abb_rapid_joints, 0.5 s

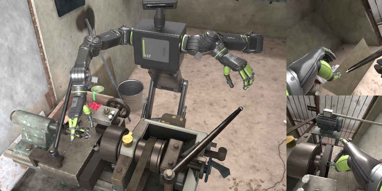R joints 108 10 -108 36 -70 50 -138, 743 -74 1154, 9 44 -89, 99 -16 2, 48, tips 15 35 124, 27 143 97, 4 52 124, -12 92 122, -27 92 108. L joints 139 65 -108 110 51 -116 81, 442 467 1274, 18 38 -91, -40 -81 -42, 47, tips 15 -16 124, 21 -77 125, 3 -78 125, -12 -79 122, -27 -80 109. Torso joints 438. Camera 1326 412 1940, -70 -29 -66, -35 94 -4
T_ROB_R: MoveAbsJ [107.5,10.4,-108.3,35.8,-70.1,49.6,-137.7], vmax, fine, tool0;
T_ROB_R: g_MoveTo 47.6;
T_ROB_R: Set_thumb [15.1,35.2,124.2];
T_ROB_R: Set_index [26.8,143.5,96.7];
T_ROB_R: Set_middle [4.1,52.1,123.6];
T_ROB_R: Set_ring [-12.5,91.7,121.8];
T_ROB_R: Set_little [-27.0,91.6,108.3];
T_ROB_L: MoveAbsJ [139.2,65.1,-108.0,109.6,51.1,-115.7,81.5], vmax, fine, tool0;
T_ROB_L: g_MoveTo 46.8;
T_ROB_L: Set_thumb [15.3,-15.9,124.2];
T_ROB_L: Set_index [20.7,-77.5,125.4];
T_ROB_L: Set_middle [3.5,-77.8,125.0];
T_ROB_L: Set_ring [-12.4,-78.7,121.8];
T_ROB_L: Set_little [-27.4,-80.3,109.2];
Set_torso [438.0];

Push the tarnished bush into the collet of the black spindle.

T_ROB_R: MoveAbsJ [107.6,10.8,-108.2,36.1,-70.1,49.8,-137.9], vmax, fine, tool0;
T_ROB_R: g_MoveTo 49.6;
T_ROB_R: Set_thumb [15.0,26.2,124.2];
T_ROB_R: Set_index [24.8,138.5,102.7];
T_ROB_R: Set_middle [5.1,44.1,117.6];
T_ROB_R: Set_ring [-12.5,91.5,121.8];
T_ROB_R: Set_little [-27.8,91.3,108.4];
T_ROB_L: MoveAbsJ [139.2,65.1,-108.0,109.6,51.1,-115.6,81.4], vmax, fine, tool0;
T_ROB_L: Set_thumb [15.5,-16.0,124.4];
T_ROB_L: Set_index [21.5,-77.6,125.1];
T_ROB_L: Set_middle [3.5,-78.2,125.1];
T_ROB_L: Set_ring [-12.4,-78.5,121.8];
T_ROB_L: Set_little [-27.6,-80.3,109.0];
